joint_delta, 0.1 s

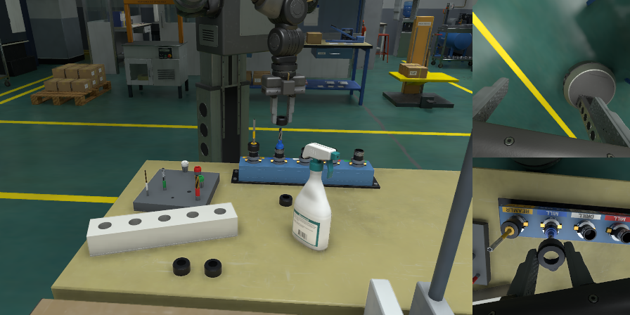R joints 106 29 -122 116 -63 3 -162, 468 -219 193, 0 0 -100, 41 91 0, 34. L joints -6 133 7 113 -69 38 126, 375 510 441, 0 0 -100, 0 -100 0, 110. Torso joints 752. Base. Camera 1182 -933 503, -73 56 -39, 61 79 0

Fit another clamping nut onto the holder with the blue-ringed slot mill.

R492499497497503492493491 B500500500
